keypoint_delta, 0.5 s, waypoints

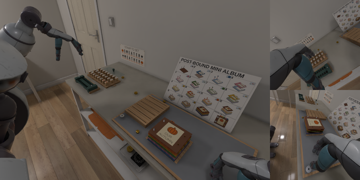R 272 500 178, -17 96 -22, -15 19 97, 36, tips 21 30 153, 33 86 154, 9 86 155. L -423 270 823, 0 100 0, -76 0 -65, 119, tips 21 14 152, 30 -130 154, 6 -130 154. Base. Camera 1353, -2 55 83, 100 3 0

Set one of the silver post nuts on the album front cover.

R483508444548519543516499546t500500500i500500500m500500500 L500500500500500500500500500
